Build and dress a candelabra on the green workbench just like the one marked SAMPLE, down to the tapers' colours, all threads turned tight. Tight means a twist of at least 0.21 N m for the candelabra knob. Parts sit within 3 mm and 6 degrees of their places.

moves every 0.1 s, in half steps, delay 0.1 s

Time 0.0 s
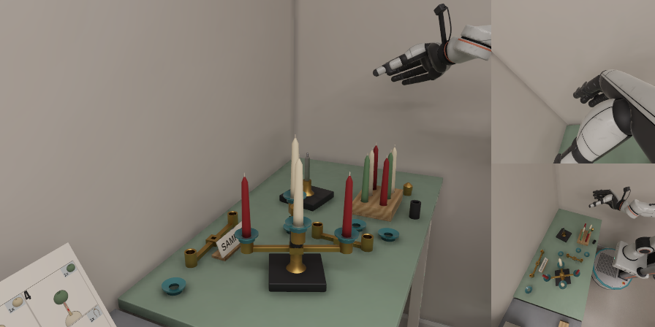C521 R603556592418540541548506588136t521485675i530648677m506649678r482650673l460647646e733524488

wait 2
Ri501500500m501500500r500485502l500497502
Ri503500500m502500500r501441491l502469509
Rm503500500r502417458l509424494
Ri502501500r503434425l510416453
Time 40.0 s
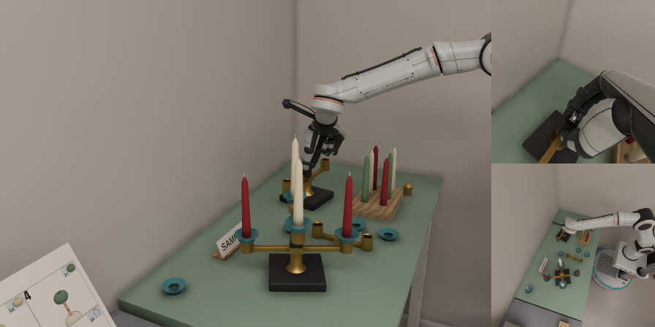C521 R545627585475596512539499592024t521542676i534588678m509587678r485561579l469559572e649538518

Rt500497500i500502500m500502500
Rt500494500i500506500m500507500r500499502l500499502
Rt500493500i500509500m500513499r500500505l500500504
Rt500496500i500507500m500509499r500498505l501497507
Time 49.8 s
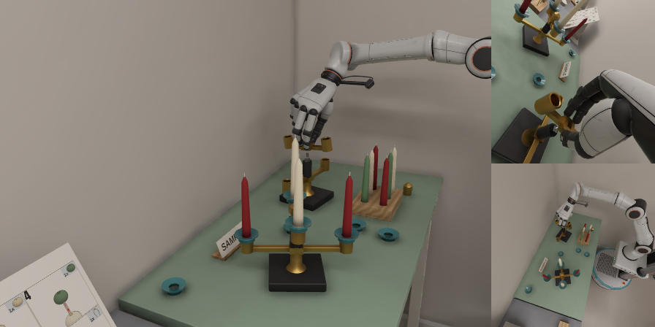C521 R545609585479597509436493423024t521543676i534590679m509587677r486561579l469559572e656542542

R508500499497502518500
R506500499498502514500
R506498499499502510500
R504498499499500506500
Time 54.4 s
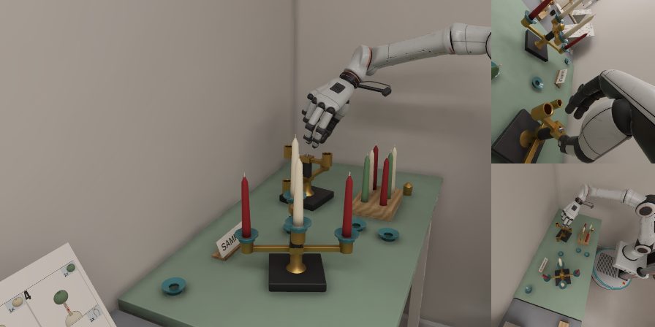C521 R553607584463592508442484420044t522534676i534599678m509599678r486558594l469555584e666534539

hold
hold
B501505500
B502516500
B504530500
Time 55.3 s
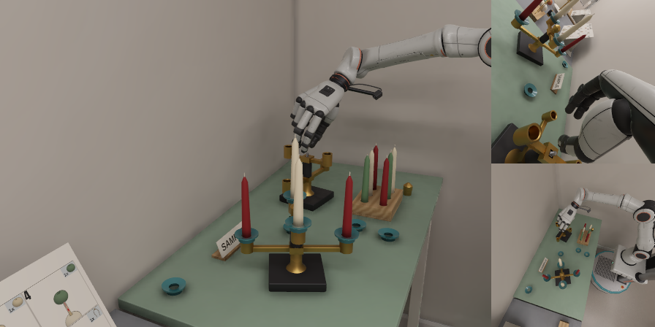C521 R541607572463592508442483420044t522534677i534599678m509599678r486558594l469555584e654534526

B509558499
B508552500
B506544500
B504531500
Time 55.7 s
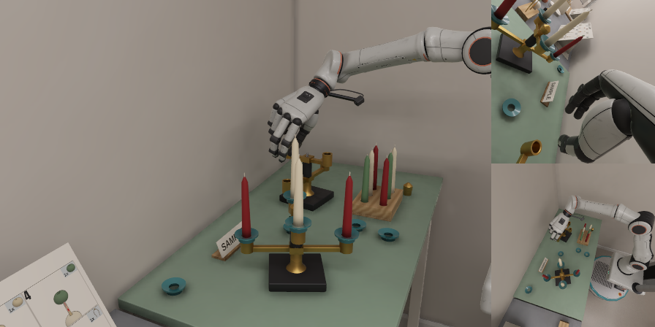C521 R523607553463593508442484420044t522534677i534599678m509599678r486558594l469555584e637534508

B502517500
hold
hold
hold
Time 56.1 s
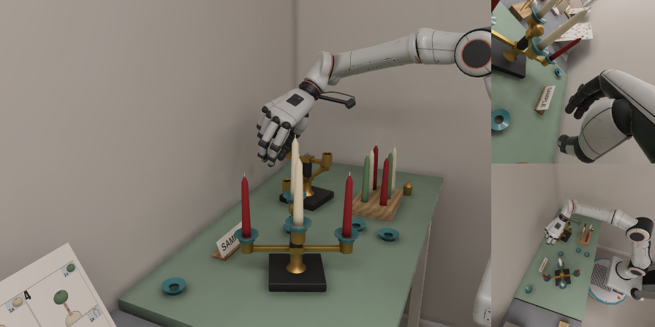C521 R517607546463593508442484420044t522534676i534599678m509599678r486558594l469555584e631534501

hold
R523500507500506498500
R548500519500512498500
R571490528498520498500
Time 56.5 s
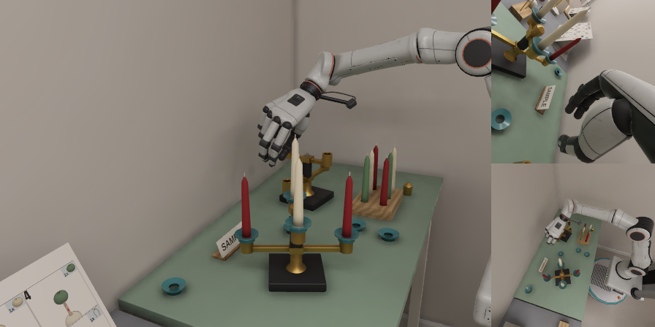C521 R519607547464593509441485421044t522534676i534599678m509599678r486558594l469555584e632534501

R584482534499526496500
R591468539499530496500
R591456541499532496500
R591450543501532496500
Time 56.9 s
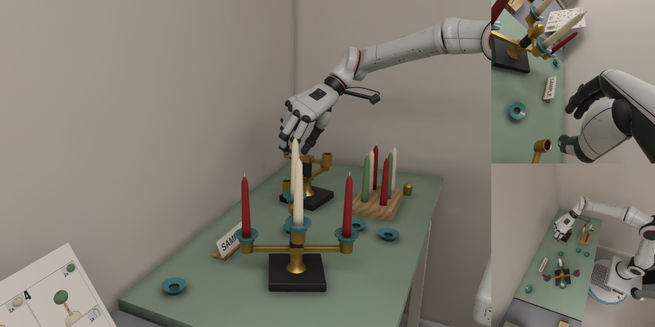C521 R536604555467593514427485433044t522534676i534599678m509599678r486558594l469555584e644526495

R587450543501532496500
R590454545499532496500
R594462548497532493500
R598476548497530493500
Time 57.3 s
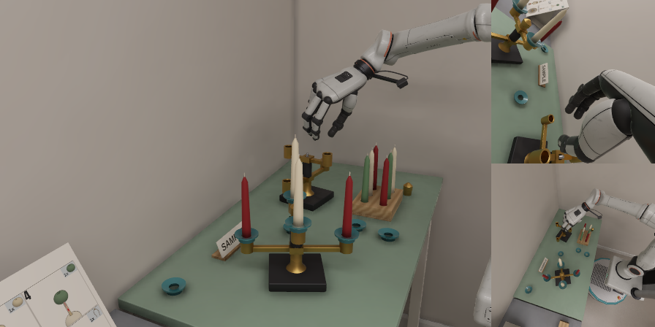C521 R556594565473594520413485453044t522534676i534599678m509599678r486558594l469555584e655521486

R598484546497528493500
R600494547495528491500
R601504545493530491500
R599514543493530493500
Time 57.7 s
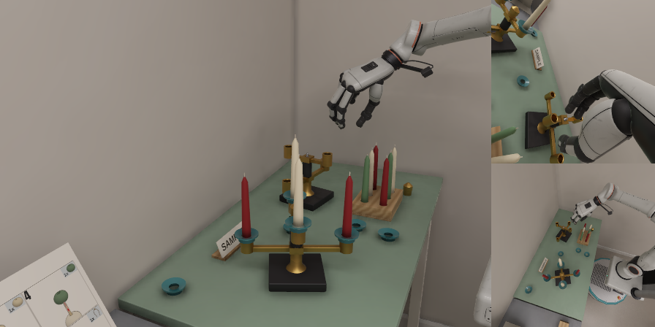C521 R578590575481596522404487474044t522534676i534599678m509599678r486558594l469555584e662519481

R601520541491532491500
R602530537489534490500
R596536532489534492500
R595548528487534492500
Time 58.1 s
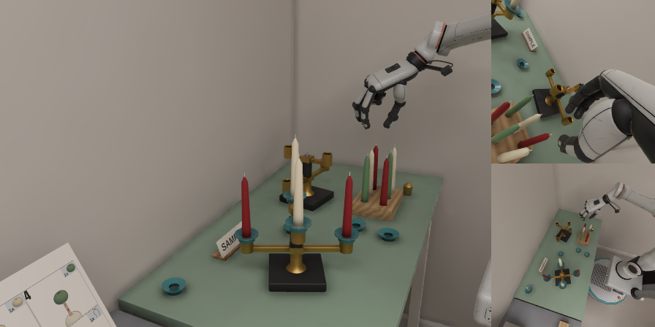C521 R600595584490598518400490498044t522534676i534599678m509599678r486558594l469555584e665519479

R589558525487534492500
R580572522487534494500
R568582516486534496500
R555594512488530496500
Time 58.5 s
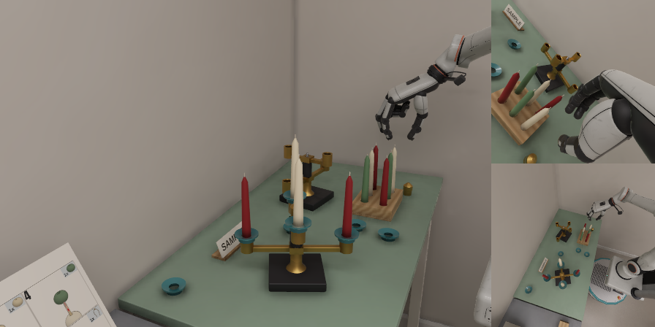C521 R619608589497600509403495524044t522534676i534599678m509599678r486558594l469555584e667519481

R541600510492524497500
R527602506494520497500
R518592503496516497500
R508572501498510498500
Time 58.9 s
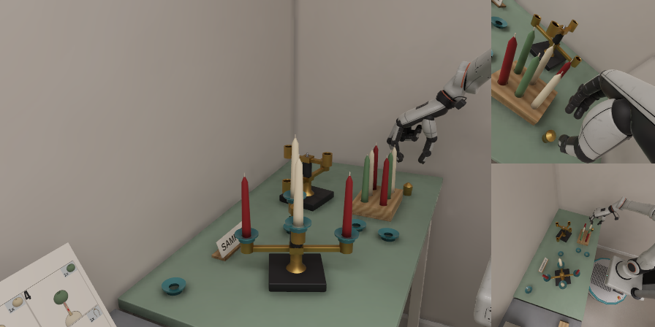C521 R629628591499600501410498543044t522534676i534599678m509599678r486558594l469555584e667520488

R502550500500506498500
R498524498
hold
hold
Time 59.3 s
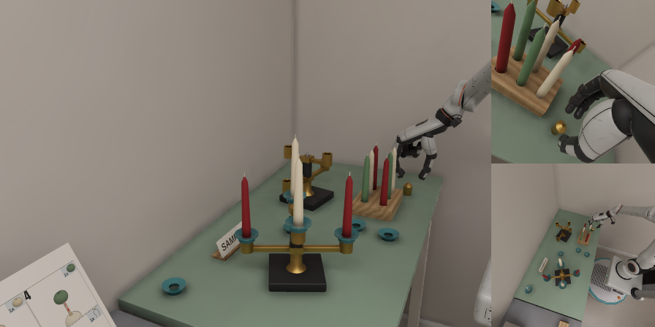C521 R630640591500600500412500548044t522534676i534599678m509599678r486558594l469555584e667522492

R500498500
hold
hold
R500500500
R498500502
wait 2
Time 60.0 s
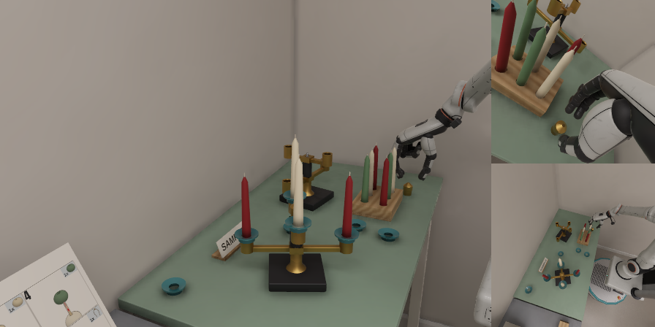C521 R630640591500600500412500548044t522534676i534599678m509599678r486558594l469555584e667522492

hold
R498514498500502500500
R498528498
R496538497498500502500
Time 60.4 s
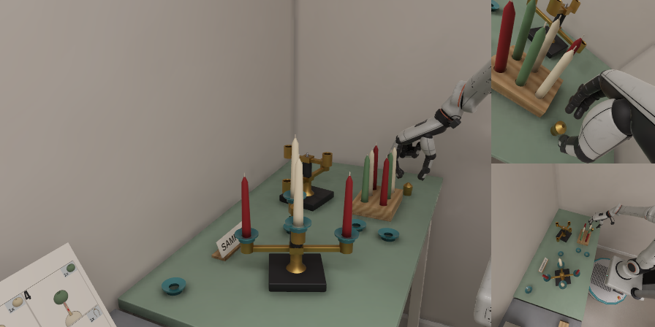C521 R630641591500600500412500548044t522534676i534599678m509599678r486558594l469555584e667522493

R498538500t499502500i500496500m500497500
R500534498t499505500i500494500m500495500
R500526498i500494500
R500514498t500504500i500494500m500495500
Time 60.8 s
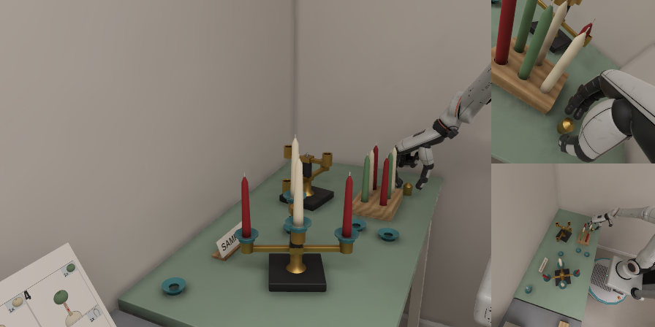C521 R629650591499600499412500548038t521536676i534595678m509596678r486558594l469555584e666524498

Rt500504500i500494500m500495500
Rt500504500i500494500m500495500
Rt500504500i499493500m500495500
Rt500504500i499493499m500495500
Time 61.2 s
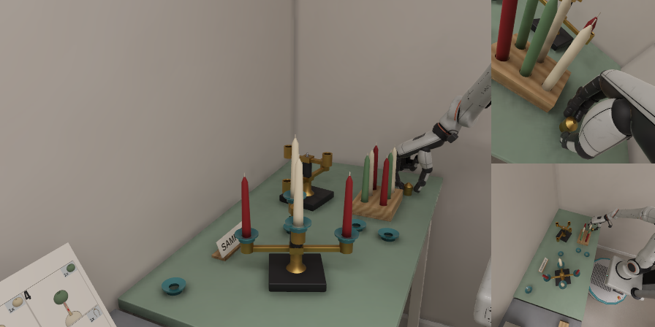C521 R629652591499600499412500548026t521542677i534588679m509590678r486558594l469555584e666524499

Rt500499500i500499499m500495500
R500496500t501505499i499496499m500499499
R496478501500498498500t502513497i499493498m499497498r500500496l501501497
R487456504500494498500t502516496i499492498m499496498l501501496
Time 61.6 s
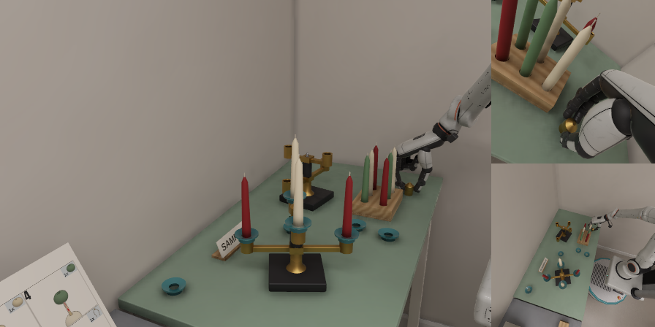C521 R629651591499600499412500548023t521541677i534585678m509586678r486558594l469555584e666524499

R464438513502490498500t501515496m500495498r500500496
R438430521504488499500t501515496i498491497m500494498r500500496l501501496
R418434525505486497500t502516495i498490496m500493497r500500496
R412442524503484496500t502518495i498489497r500501496l501501497
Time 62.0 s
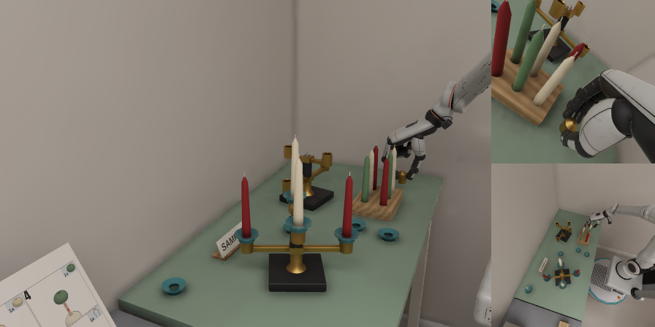C521 R622640594501600501409500542020t521544676i534584679m509586678r486558588l470556579e665523496

R404446521502482498500r500501496l500501497
R401448516504478501500t503518495r500501496l500501497
R398452508504474501500r499501496l500501497
R397454499502472502500
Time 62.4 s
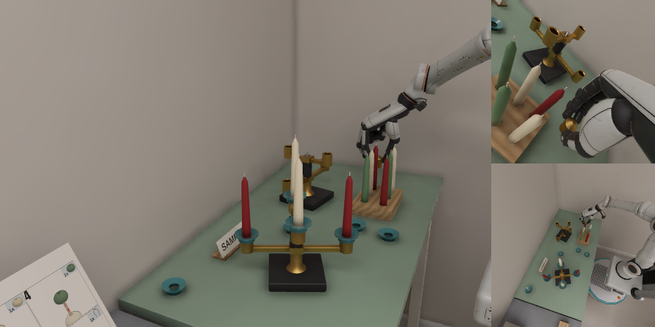C521 R601628599503600503404502529020t520544676i535584679m509586677r486558583l470558575e659525500

R398456491500472502500r499502498l500501498
R401456486500472502500
R402454478499474504500
R405454472497476504500
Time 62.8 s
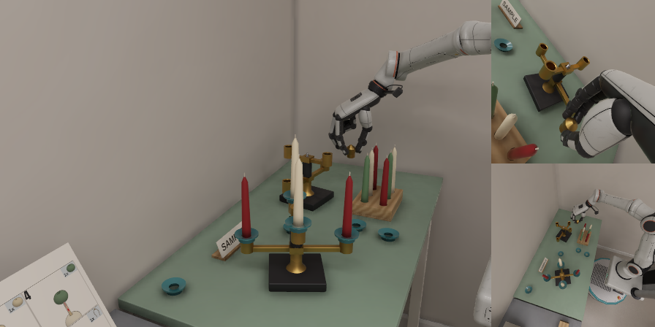C521 R579618598503600505400503508020t521544676i535584679m509586677r485560580l469559572e651529506

R404452468495478503500
R408454467495478503500
R412458463495480503500
R420468464495482503500
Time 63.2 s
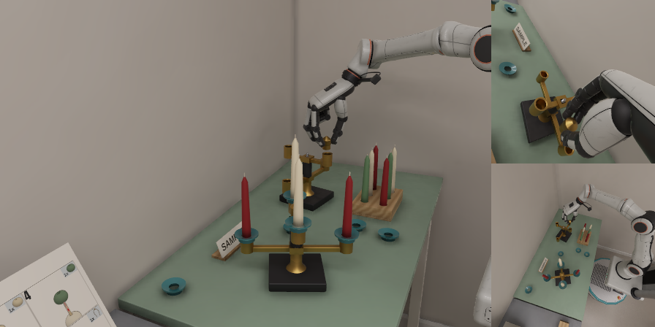C521 R558609592501600502400502490020t521544676i535584679m509586677r485560580l469559572e642534510

R443490474496484501500
R466508483498488502500
R487510492498494502500
hold
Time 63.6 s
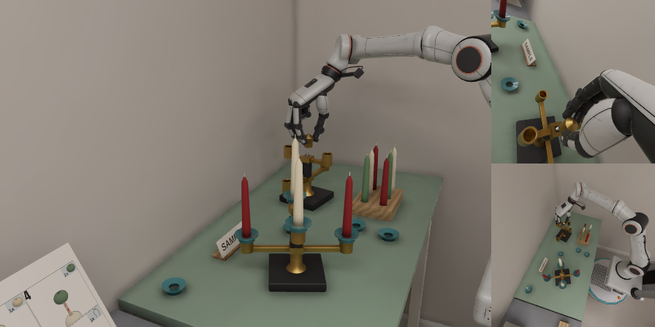C521 R545606586501600500402501478020t521544676i535584679m509586677r485560580l469559572e635540514

R502498500500500502500
hold
R502500498500500502500
R503504496
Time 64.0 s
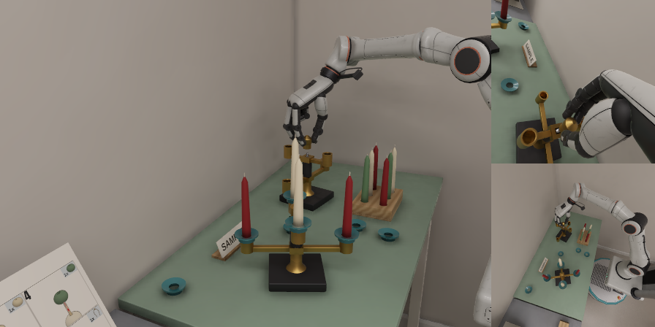C521 R544607586500600500403500477020t521544676i535584679m509586677r485560580l469559572e634540514

R505510495499500504500t504518495i497489496r500501499
R505514495
R504516499
R502514500
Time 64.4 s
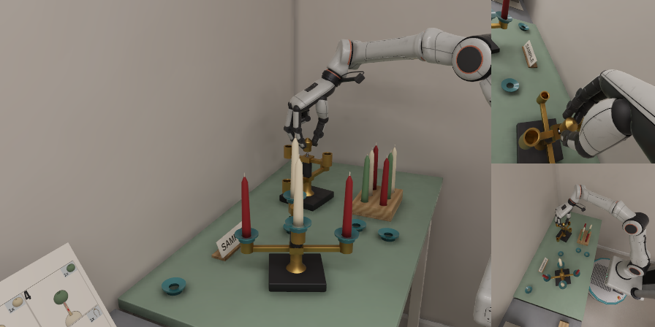C521 R544609585498600499403498477020t521544676i534584679m509586677r486561580l469559572e635539513

R502514498
R502508498
hold
hold
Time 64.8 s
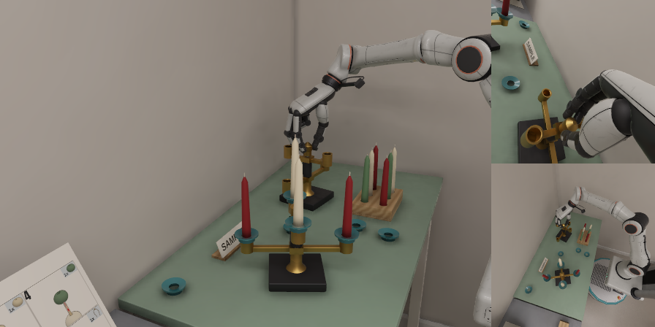C521 R545612585498600499403498477020t521544676i534584679m509586677r486561580l469559572e635539514

hold
hold
R503498496
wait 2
R503496496500524500500
R503496496500546500500
R503498496502558500500
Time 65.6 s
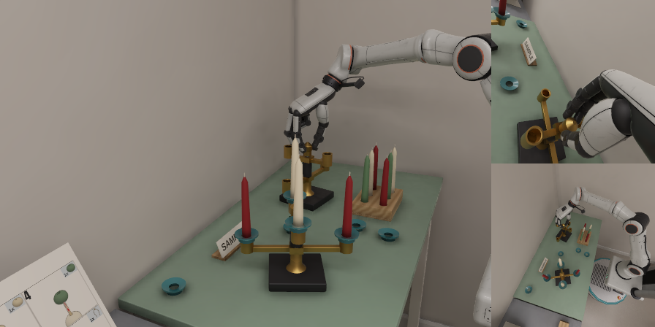C521 R545612585498600499401498484020t521544676i534584679m509586677r486561580l469559572e636538512

R503496496502562500500
R503496494502562500500
R503496494502560500500
R503496494502554500500
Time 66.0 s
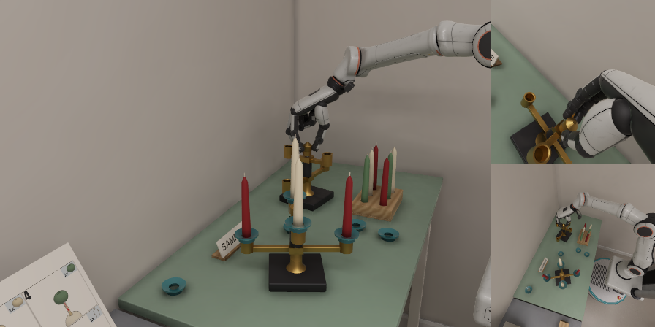C521 R545612585498600499404498528020t520544676i534584679m509587678r486561580l469559572e641530501

R503498494502548498500
R501496494502546498500
R501496494502546498500
R501496494502546498500
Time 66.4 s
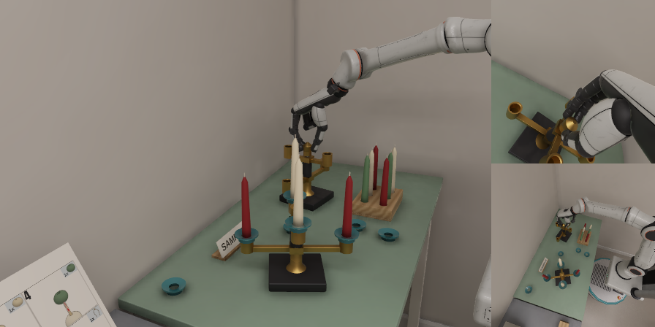C521 R545612585498600499422499562020t520545676i534585679m509587678r486561580l469559572e643526494

R501496492502546498500
R501496492500546498500
R501496494500546498500
R499496494500548498500i497486495m499490496
